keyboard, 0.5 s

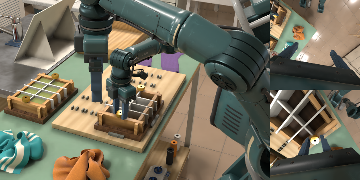R -29 764 1100, -1 100 -1, 64 0 -77, 35. L -70 420 724, 0 100 0, 5 0 -100, 110. Base. Camera 867, 1 52 85, 100 -3 0

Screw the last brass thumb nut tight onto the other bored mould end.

R> x35
